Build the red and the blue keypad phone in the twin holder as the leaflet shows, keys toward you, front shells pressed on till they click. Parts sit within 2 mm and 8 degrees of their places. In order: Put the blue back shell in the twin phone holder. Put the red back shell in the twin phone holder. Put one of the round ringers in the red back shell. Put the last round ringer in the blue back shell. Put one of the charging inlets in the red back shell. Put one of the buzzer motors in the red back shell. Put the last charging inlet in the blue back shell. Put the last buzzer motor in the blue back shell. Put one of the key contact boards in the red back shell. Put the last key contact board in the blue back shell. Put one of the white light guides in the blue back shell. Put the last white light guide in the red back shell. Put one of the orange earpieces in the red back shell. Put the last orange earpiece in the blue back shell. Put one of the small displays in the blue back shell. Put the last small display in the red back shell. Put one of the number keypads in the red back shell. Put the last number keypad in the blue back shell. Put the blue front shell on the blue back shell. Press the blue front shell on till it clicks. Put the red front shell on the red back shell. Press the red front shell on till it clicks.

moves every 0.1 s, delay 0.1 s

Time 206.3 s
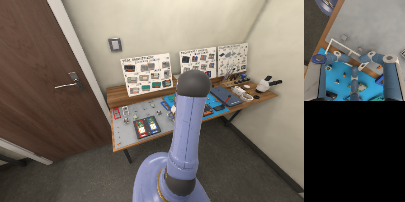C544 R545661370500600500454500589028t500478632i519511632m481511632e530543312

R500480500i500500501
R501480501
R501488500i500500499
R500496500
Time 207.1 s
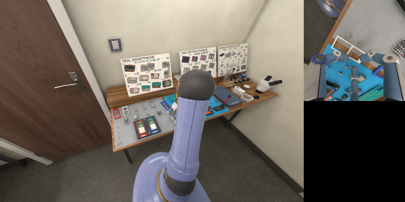C544 R545653369500600500454500589029t500477633i520511632m481511633e529541307

R509495475500504501500t500491500i508505501m492505500
R508500480500503501500
R505501488500502500500i503502500m497502500
hold
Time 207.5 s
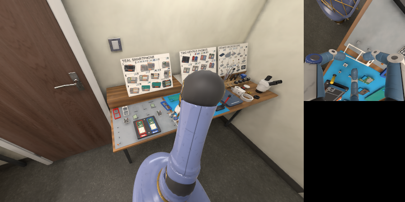C544 R549652360500600501459499591047t500468633i527516633m473516633e530538300

R500500500
hold
R500502500
R501511500
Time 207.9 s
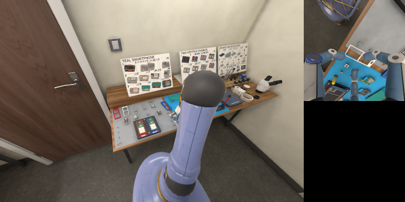C544 R549652360500600501459499591048t500468633i528516633m472516633e530538299

R501520500501500500500
R501523499
R501520499
R500512500
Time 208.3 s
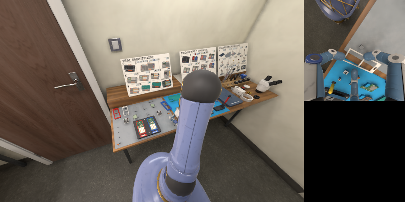C544 R549660359500600501459499591048t500468633i528516633m472516633e531539304

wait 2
Ri501501501
Rt500503500i498499501m502499501
Rt500501500i498499500m502499500
Rt500503499i496498499m505497499
